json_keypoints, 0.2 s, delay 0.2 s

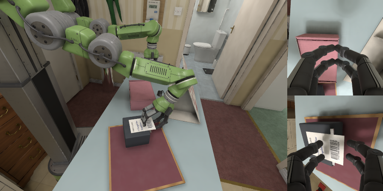R 527 -293 89, -47 -6 -88, 87 11 -48, 52, tips 19 -34 147, 18 34 147, -18 34 147, -18 -34 147. L 574 103 164, 0 0 -100, 100 3 0, 0, tips 19 6 146, 18 -7 146, -18 -6 145, -18 7 146. Base. Camera 428 -686 553, 12 79 -61, 99 -10 6
{"right": {"points": [583.4, -285.7, 194.8, 495.3, -297.4, 106.5, 558.0, -289.3, 72.2], "thumb": [18.6, -34.0, 146.7], "index": [18.4, 34.0, 146.8], "middle": [-18.4, 33.7, 147.0], "ring": [-18.4, -33.9, 146.6]}, "left": {"points": [574.1, 102.8, 284.5, 584.1, 103.1, 164.5, 564.2, 102.4, 164.5], "thumb": [18.6, 5.6, 145.7], "index": [18.4, -7.5, 146.1], "middle": [-18.4, -6.2, 145.5], "ring": [-18.4, 6.8, 145.6]}, "base": [0.0, 0.0, 0.000]}

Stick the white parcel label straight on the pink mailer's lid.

{"right": {"points": [570.4, -286.9, 195.5, 484.1, -298.4, 106.1, 543.7, -290.7, 73.7], "thumb": [18.6, -31.0, 146.7], "index": [18.4, 31.0, 146.8], "middle": [-18.4, 31.6, 147.0], "ring": [-18.4, -30.9, 146.6]}, "left": {"points": [573.5, 103.1, 284.7, 583.6, 103.3, 164.7, 563.6, 102.6, 164.7], "thumb": [18.6, 3.5, 144.6], "index": [18.4, -3.7, 144.7], "middle": [-18.4, -2.9, 144.0], "ring": [-18.4, 3.6, 144.2]}, "base": [0.1, 0.0, 0.000]}
